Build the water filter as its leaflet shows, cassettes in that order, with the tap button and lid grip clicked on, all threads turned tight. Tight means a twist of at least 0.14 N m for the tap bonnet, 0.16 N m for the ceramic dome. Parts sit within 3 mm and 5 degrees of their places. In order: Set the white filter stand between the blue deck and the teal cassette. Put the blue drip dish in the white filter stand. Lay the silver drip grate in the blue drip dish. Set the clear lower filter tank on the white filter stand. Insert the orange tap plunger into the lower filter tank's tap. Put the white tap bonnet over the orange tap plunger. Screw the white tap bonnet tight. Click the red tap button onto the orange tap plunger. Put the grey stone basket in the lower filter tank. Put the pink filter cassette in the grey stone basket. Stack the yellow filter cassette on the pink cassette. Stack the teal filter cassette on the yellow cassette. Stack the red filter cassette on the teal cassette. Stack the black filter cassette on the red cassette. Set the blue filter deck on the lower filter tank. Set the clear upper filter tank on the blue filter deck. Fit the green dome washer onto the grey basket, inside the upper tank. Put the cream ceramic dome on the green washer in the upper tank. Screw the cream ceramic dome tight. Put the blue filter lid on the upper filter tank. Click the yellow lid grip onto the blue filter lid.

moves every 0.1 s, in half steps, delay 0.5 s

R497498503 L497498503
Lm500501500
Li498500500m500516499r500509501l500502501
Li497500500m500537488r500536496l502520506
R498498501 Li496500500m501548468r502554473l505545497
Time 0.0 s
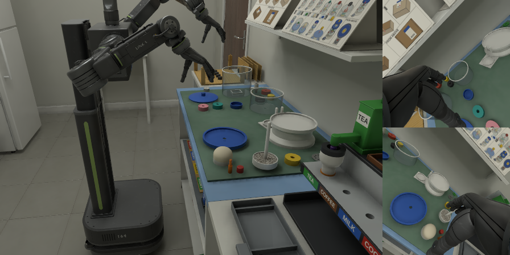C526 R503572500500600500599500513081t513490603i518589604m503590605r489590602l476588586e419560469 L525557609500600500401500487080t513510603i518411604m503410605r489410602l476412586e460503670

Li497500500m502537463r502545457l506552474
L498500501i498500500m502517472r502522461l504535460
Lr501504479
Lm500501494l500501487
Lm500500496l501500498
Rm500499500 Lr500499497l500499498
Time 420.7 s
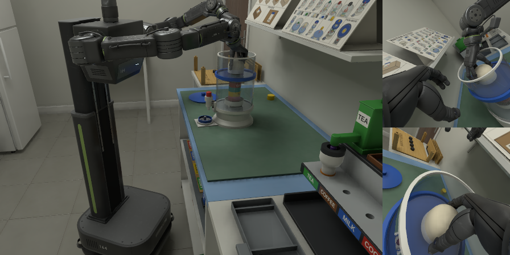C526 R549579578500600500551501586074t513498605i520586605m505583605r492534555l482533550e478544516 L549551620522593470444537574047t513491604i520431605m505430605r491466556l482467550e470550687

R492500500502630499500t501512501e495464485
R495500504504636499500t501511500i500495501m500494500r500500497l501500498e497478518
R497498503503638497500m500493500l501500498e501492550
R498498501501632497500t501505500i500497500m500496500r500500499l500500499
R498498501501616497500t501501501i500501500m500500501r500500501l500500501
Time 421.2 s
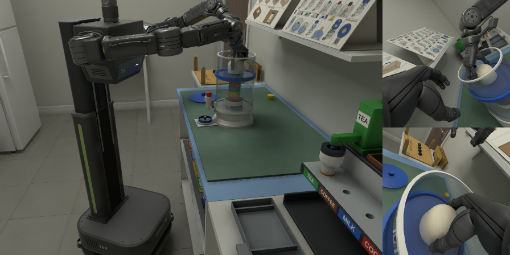C526 R549579578500600499568501574069t512501605i520584606m505580605r492534555l482533549e477539512 L549551620522593470444537574047t513491604i520431605m505430605r491466556l482467550e470550687

R497496499499578498500t501500501i500503500m500502500
R497498499499520498500t501499501i500504500m500502500
R497498499499462498500t501499500i500502499m500503499r500500501
R497498497500414500500t501498500m500503500
R496498495500386500500e503526428
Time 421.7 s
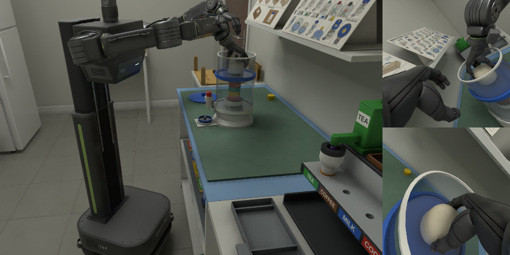C526 R549580578500600501600500494069t510500605i520582606m505580605r492534552l483533547e477536520 L549551620522593470444537574047t513491604i520431605m505430605r491466556l482467550e470550687

R497498497499370498500i500500501
R497498499499364498500t500498500i500498501m500502500
R497498499501362497500t501498500i500499501m500502500r500500501l500500501e505538503
R499500498501368497500t501502499i500495500m500495500r500500502l500500502e501524537
R499500498503384497500i500502500m500495500e501506571
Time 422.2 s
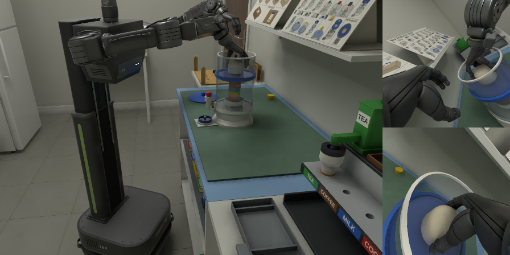C526 R549579578500600500599500514076t511497605i520586605m505584605r492534554l483533548e477538516 L549551620522593470444537574047t513491604i520431605m505430605r491466556l482467550e470549687

R498498501503422497500l500500501
R496496501503480497500t500503500m500496500
R494496500501538497500t500504501i500495501m500497500r499500500l500500499e498474465
R495498497500586500500t501509501i500491501m500495500r500500498l500500498
R492500496501616502500t502513501i500490501m500494500e493460456
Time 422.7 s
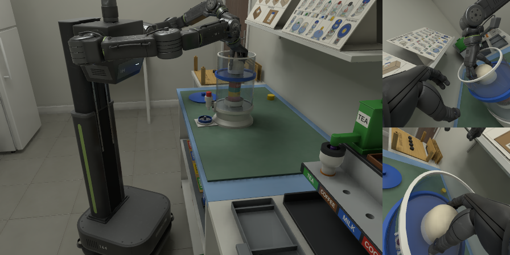C526 R549580578500600499551501586072t512498605i520583606m505582605r492533555l482533550e478543516 L549551620522593470444537574047t513491604i520431605m505430605r491466556l482467550e470550687

R491500499503630501500r500500497l501500498e495472485
R494498502504636499500t504511501i499495501m500493500l501501498e501492516
R499498503503638497500t507511501m499492500r500500498
R499498503501632496500t505506501i499497500m499496500r500500499l500500499
R496498499500470500500t502501500i500500499m499500500r500500501l500499501e500504494
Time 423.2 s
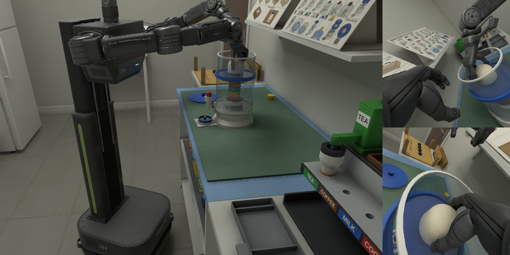C526 R549579578500600499568501574066t510501605i520580606m505579605r492533554l482533549e477538513 L549551620522593470444537574047t513491604i520431605m505430605r491466556l482467550e470550687

R494498500t503499501i500502500m500503500
Rt503498500i500502500m501503500
Rt501497500i500502501m501502500
Rt500497500i500502500m501502500
Rt502494500i500504500m500505500r500500501l500500501
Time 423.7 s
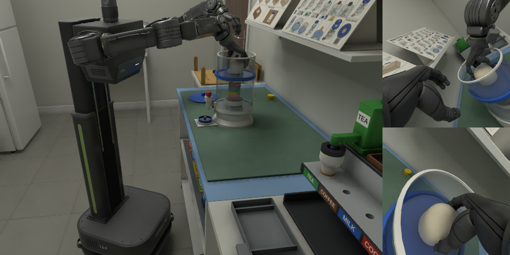C526 R549580578499600500600501505066t505502604i521580605m505579605r492533552l482533547e477535518 L549551620522593470444537574047t513491604i520431605m505430605r491466556l482467550e470550687

Rt503494500i500503499r500500502
Rt504496500l500500501
R499498496500494500500t503498500i499500500m500501500l500500501
R497500497500486500500r500501501
R497498499500486500500
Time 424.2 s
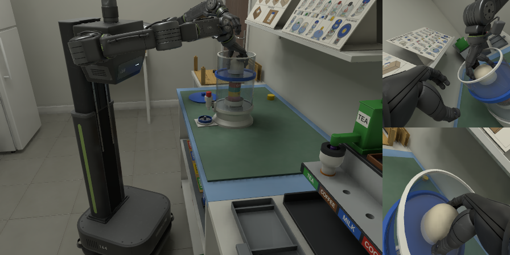C526 R549580578499600500591501541075t508497605i520585605m506584605r492533553l482532548e477537512 L549551620522593470444537574047t513491604i520431605m505430605r491466556l482467550e470550687

R497498499500488500500
Rr500500501
R496500499500494500500
hold
R496500499500496500500t501503500i500497500m500498500
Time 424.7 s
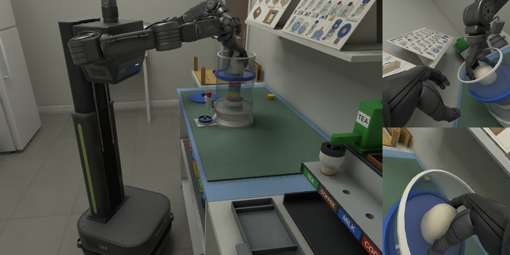C526 R549580578499600500589501545081t512493604i520587605m506587605r492534555l482532550e477538512 L549551620522593470444537574047t513491604i520431605m505430605r491466556l482467550e470550687

R496500499500496500500t501506500i500494500m500495500
hold
Rt500505500i500495500m500495500
Rt500503500i501500500m500495500
Ri500498501m500499500
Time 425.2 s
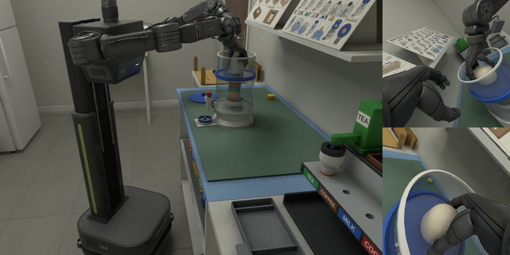C526 R549580578499600500587501549081t512493604i520586605m506587605r492534555l482532550e477538512 L549551620522593470444537574047t513491604i520431605m505430605r491466556l482467550e470550687

Rt500507501i500495501m500498500r499500500
Rt500513501i500491501m500494500r500500498l500501498
Rt501519500i500488501m500491500l501500498
Rr500500498l501501498
R497498499499504498500t501519499i499489501m500491500r500500498l501501498
R497498499499508498500r500500498l500500498
R497498499499512498500r500500498l500500498
R496498499500514500500r500500498l500500498
R495498497500514500500
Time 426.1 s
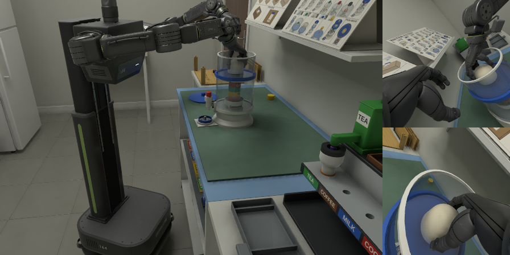C526 R549580578498600500587501550066t513502605i520580605m505580605r492534553l482533548e477538512 L549551620522593470444537574047t513491604i520431605m505430605r491466556l482467550e470550687

R497498497500514500500t504517500i499490501m499492500r500500498l500501498
R497498497500514500500t505516500r500501498
R497498499500514500500m499493500
R497498499500516500500t506516500l500501499
R497498499500516500500t507517500m499492500r499501499
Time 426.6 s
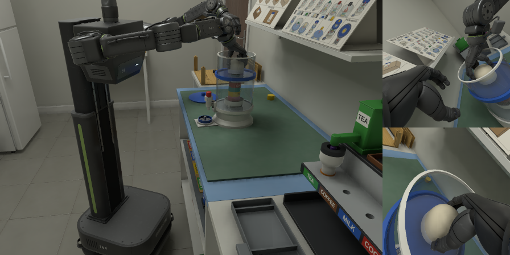C526 R549580578499600500590501544065t511502605i520580605m506580605r492534550l482534545e477537512 L549551620522593470444537574047t513491604i520431605m505430605r491466556l482467550e470550687

R497498497500496500500
Rt510517500i497491501
hold
hold
R496498499
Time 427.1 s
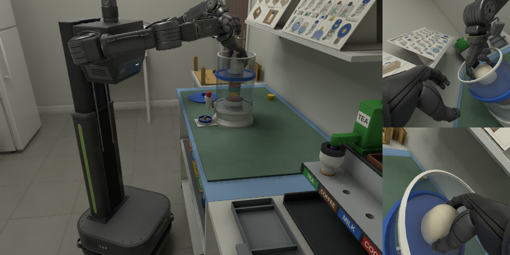C526 R549580578499600500593501536065t509502604i522580605m506580605r492535548l482535543e477536513 L549551620522593470444537574047t513491604i520431605m505430605r491466556l482467550e470550687

Rt505510501i498494501m499496500
R496496499t500501500i500499500m500499500
Rt500499500i500501500m500501500
Rt500498500i500502500m500502500
Rt501498500i500502500m500502500
Rt501498500i500503500m500503500
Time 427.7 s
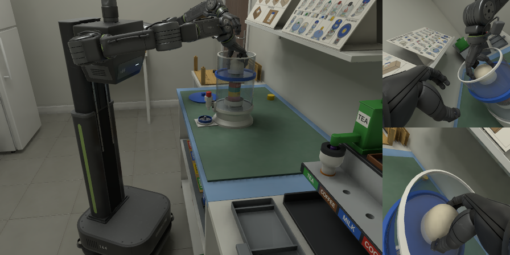C526 R549580578498600500592502540068t510501604i521581605m505581605r491535548l482535543e477537512 L549551620522593470444537574047t513491604i520431605m505430605r491466556l482467550e470550687

Rt501493500i500504500m500505500r500500501l500500501
Rt501494500i499502500m500503500r500499503l500500503
Rt502495500i499501500l500499503
Rr500499505l501498505
hold
Rr500500504
hold
R497488499l500500501 L492506502t500499500m500501500
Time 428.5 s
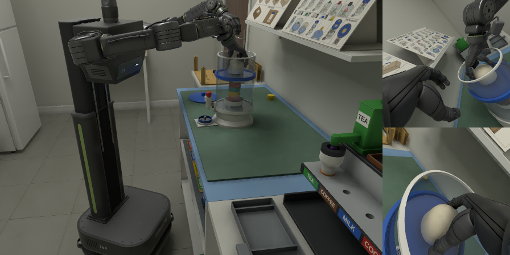C526 R549579578498600500592502539080t512493604i521586605m505586606r491534550l482535545e477537513 L549551620522593470444537574047t513491604i520431605m505430605r491466556l482467550e470550687

R497470499r500500501 L486522509503496501500t500494500i500503500m500502500r500500499
R496444499 L476544518506494505500t500498500i500502500r501500500
R495420497 L467566529508492506500t500497500r501500500
R488406483 L461584537509490508500t500492499i500504499m500505499r500500499l500500499
R476406455e484452463 L455600543511486509500t500499500i500501500m500501500r499500500l501500500
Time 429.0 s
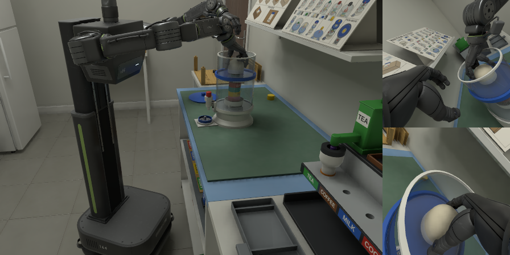C526 R549579578498600500592502539081t513493604i520586605m505586605r491534555l482533549e477537513 L549551621522593470444537574047t513491604i520431605m505430605r491466556l482467550e470550687

R461420422e478454421 L449610545512484511500t500501500i500501500m500501500e443602493
R450444392500498500500e471466387 L446616548514484510500r500500501l500500501e425574502
R442468376e464484371 L444618549514484512500e414554506
R439490370500496500500e456498365 L445620551514484512500e411546503
R438504368e448508367 L445620553512484513500e411532503
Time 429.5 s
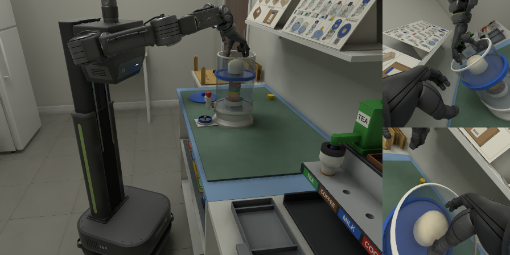C526 R548565576499600500592501539081t513493604i520586605m505586605r491534555l482533550e476531512 L544564627520595475439532572036t513483604i520435605m505435605r492466555l482467550e466567687

R438514368e441516372 L448620554512486513500e412528500
R438520368500498500500e435522378 L448620554512486513500e415526495
R436522367e428526384 L445620553513486515500
R437524367501498502500e422528392 L445618553512484513500
R437526367501496502500e417532400 L447618550512484513500e430536478
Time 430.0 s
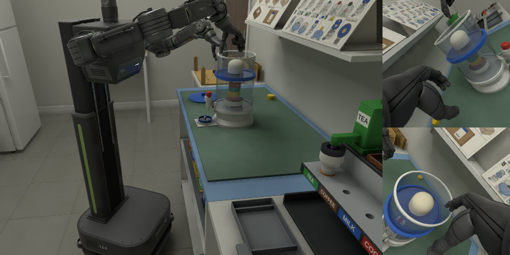C526 R538558554500600500591500541081t513493604i520586605m505586605r491534555l482533550e468526488 L534588637515598485429521567040t513487604i520434605m505434605r492466556l482467550e450581687

R438528368e411534408 L450614549510484513500e437536473
R439530370e407532416 L455602543510486512500
R439530370498498501500 L459588538508488512500
R439530370498498501500 L466572532507492508500
R436530369 L476552522504494507500
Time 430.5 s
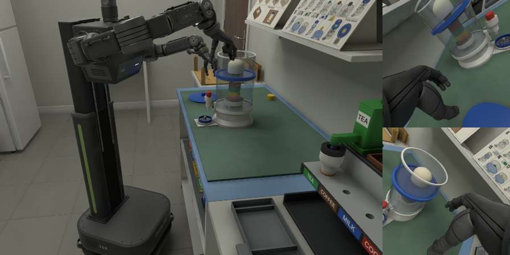C526 R526562529500600500591500542081t513493604i520586605m505586605r491534555l482533550e453531465 L524612648508600494421510561040t513487604i520434605m505434605r492466556l482467550e433587685

R439532370501496502500 L485530513
R439530370
R442530374
R444528379500498500500 L498500501
R447526391
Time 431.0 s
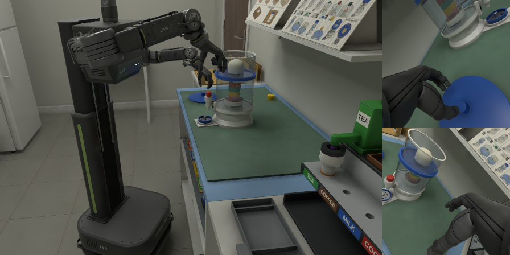C526 R514568504500600500590500543081t513493604i520586605m505586605r491534555l482533550e434538450 L516630656501600499416501555040t513487604i520434605m505434605r492466556l482467550e425591681

R454522407
R462518424498498501500e443504493
R473512446e461500495
R484506467
R491502486500500500500
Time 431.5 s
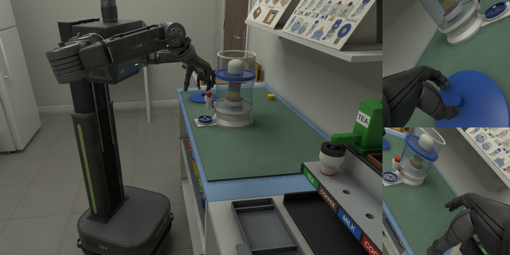C526 R503574479500600501589499545081t513493604i520586605m505586605r491534555l482533550e414545443 L516631656500600500416500554040t513487604i520434605m505434605r492466556l482467550e424591680

R496500495
hold
hold
hold
hold
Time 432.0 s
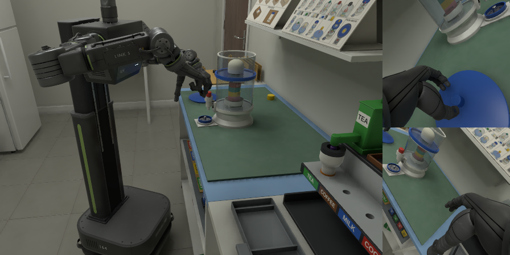C526 R498577469500600500589500546081t513493604i520586605m505586605r491534555l482533550e406546442 L516631656500600500416500554040t513487604i520434605m505434605r492466556l482467550e424591681

R499500503
hold
hold
R499498503
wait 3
L498510501
L496522501
L497532503
L499536503
L498532501
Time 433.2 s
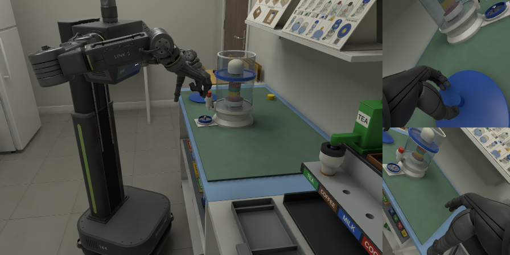C526 R498577469500600500589500546081t513493604i520586605m505586605r491534555l482533550e406546442 L516631656500600500416500554040t513487604i520434605m505434605r492466556l482467550e424591680

L498526501502498499500t500497500i500503500m500502500
L498516501t500492500i500508500m500508500
L498510501t500488500i500512500m500512500
Lt500489500i500511500m500512500
Lt500490500i500510500m500511500
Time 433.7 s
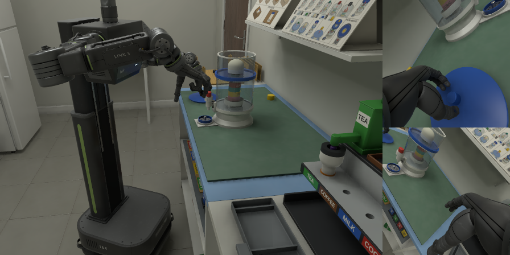C526 R498577469500600500589500546081t513493604i520586605m505586605r491534555l482533550e406546442 L516637657500600500416500554040t513487604i520434605m505434605r492466556l482467550e424593679

Lt500498499i500501499m500500499r500500499l500500499
Lt501491497i499503498m500501498r500500498l501500498
Lt502485495i498505498m499504497r500500497
Ll501500498
L500494500t501485496i499508498m499507498r500500498l501500498
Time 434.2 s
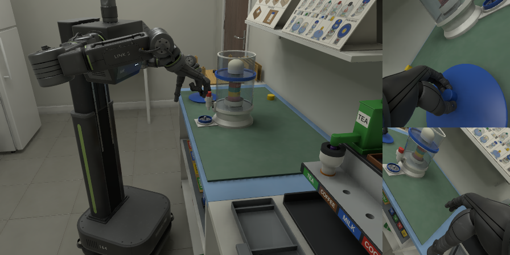C526 R498577469500600500589500546081t513493604i520586605m505586605r491534555l482533550e406546442 L516639657500600501416500553019t513477605i520446606m506446606r492466556l482467550e424594679

L500476500498502501500i499509498m500508498r500500498
L500452500r500500498l500500498
L501422497497506499500i499509497r500500498l500500498
L506398492499508498500
L514380479500514500500t502485495r500500498l500500498
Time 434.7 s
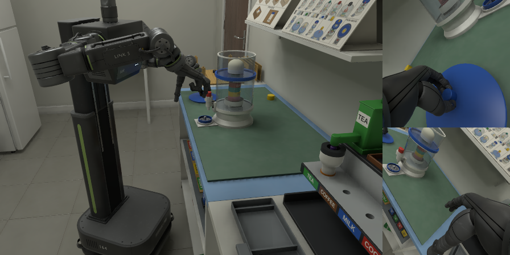C526 R498577469500600500589500546081t513493604i520586605m505586605r491534555l482533550e406546442 L516639657500600500416500554017t513475604i520445605m505445605r492466553l483467548e424594679

L527372466500518500500
L539368456e578438541
L547368450500506500500i498508498r500499498l500499499e587422544
L550368447500498500500e594418538
L552368444500490500500e597420528
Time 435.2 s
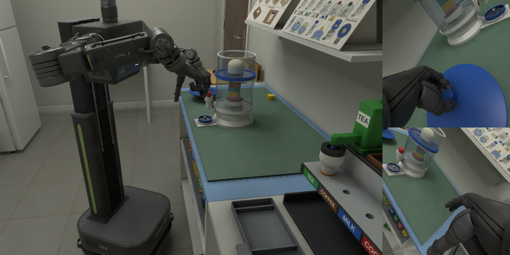C526 R498577469500600500589500546081t513493604i520586605m505586605r491534555l482533550e406546442 L517625656500600500418500557017t512476604i520446605m505446605r492466550l482467545e426590682

L554366443499488498500
L555366447499486498500
L555366449497488499500t501485495r499499499l500499499
L556368451498490501500
L558368451500496500500
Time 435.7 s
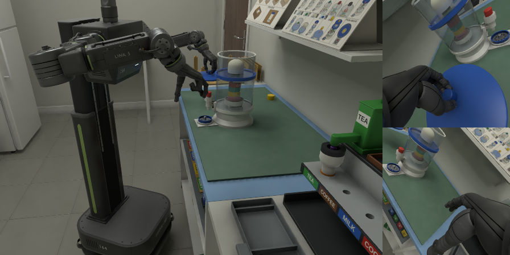C526 R498577469500600500589500546081t513493604i520586605m505586605r491534555l482533550e406546442 L526599646500600500420500560017t513476604i520446605m505446605r492466548l482466544e443576689

L559370448500504500500
L561374441499514498500
L560382429499522498500
L553402408499524498500
L544426386499522498500
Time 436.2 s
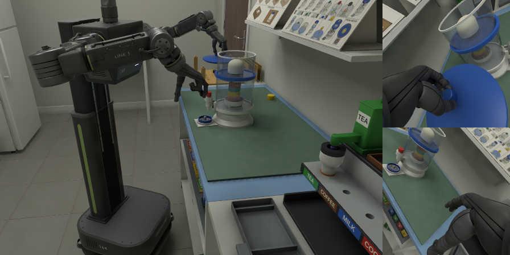C526 R498577469500600500589500546081t513493604i520586605m505586605r491534555l482533550e406546442 L537574636499600500416500554017t513476604i520446605m505446605r491465547l482465543e463559689

L528456368499512498500
L516482357499502498500
L502502353499492498500
L494512353499486498500e553442427
L489520365497482499500
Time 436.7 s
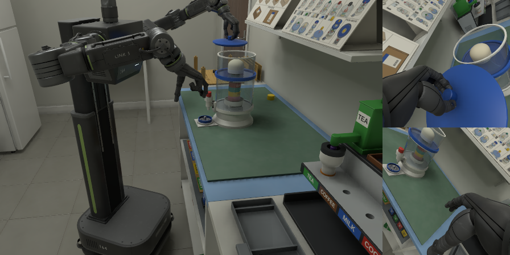C526 R498577469500600500589500546081t513493604i520586605m505586605r491534555l482533550e406546442 L549552621499600500423500564017t513476604i520446605m505446605r491465547l482465543e478535681

L490522380497482499500
L489524403497484499500
L489522426497488499500
L492514454
hold
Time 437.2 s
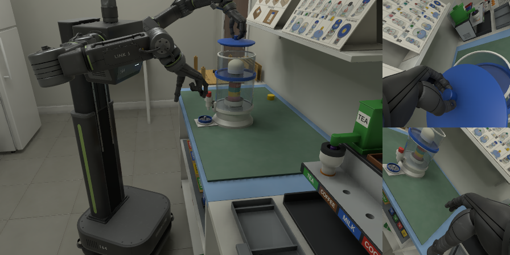C526 R498577469500600500589500546081t513493604i520586605m505586605r491534555l482533550e406546442 L550551593500600501421500561017t513476604i520446605m505446605r491465547l482465543e488521667

L496502495500498500500t500486496m500507497r500499500
L498500501
hold
hold
hold
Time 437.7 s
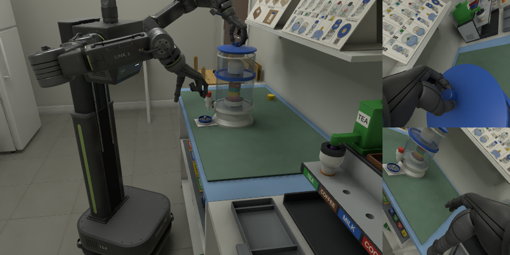C526 R498577469500600501589500546081t513493604i520586605m505586605r491534555l482533550e406546442 L549555578500600500416500555017t513476604i520446605m505446605r491465547l482465543e493515658

L497502503499500498500
L497506503
L497508505497500497500
L499510504
L499510503
L499512503
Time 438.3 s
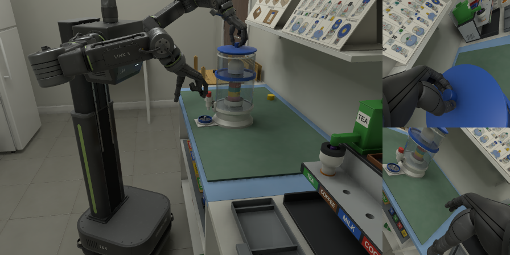C526 R498577469500600501589500546081t513493604i520586605m505586605r491534555l482533550e406546442 L549555578500600500416500554017t512476604i520446605m505446605r491464547l482465543e493515658

L496512501
L496512501
L496510501
L499510503
hold
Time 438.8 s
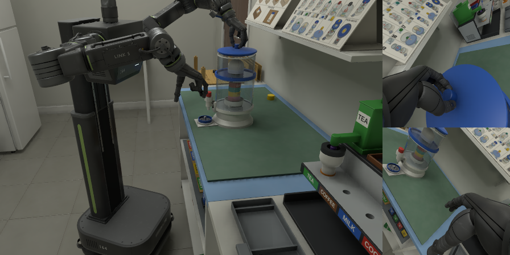C526 R498577469500600501589500546081t513493604i520586605m505586605r491534555l482533550e406546442 L549557578502600499416502554017t512476604i520446605m505446605r491464547l482465543e493516659

hold
hold
hold
Lt501492498i500504499m500503499
L498498501t501500500i500501500m500501500
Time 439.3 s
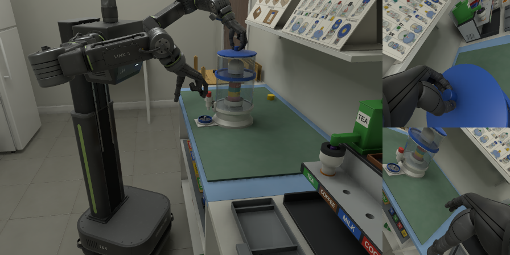C526 R498577469500600500589500546081t513493604i520586605m505586605r491534555l482533550e406546442 L549560578502600498416502554017t512476604i520446605m505446605r491464547l482465543e493517659

Lt500501500i500499500m500499500
Lt500502500i500498500m500498500
Lt500502500i500497500m500497500
Lt500502500i500497500m500497500
Lt500506500i500493500m500493500r500502502l500501503
Lr500503503
Lt501504500r500501505l500502505
Lr500500503
Lr500500502l500500502
Lr500500502l501500501
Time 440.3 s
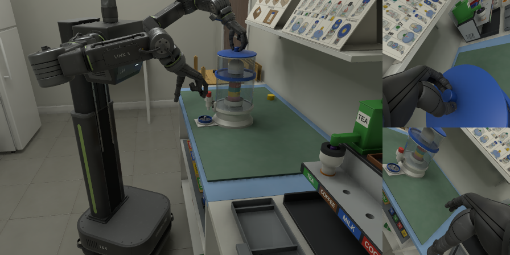C526 R498577469500600501589500546081t513493604i520586605m505586605r491534555l482533550e406546442 L549560578502600499416502554024t512480604i520443606m505443605r491464547l482465543e493517659

Ll501500501
Lr500500502
L497500503r500500502l500500501
Ll500500501
Ll500500501
Lr500500501
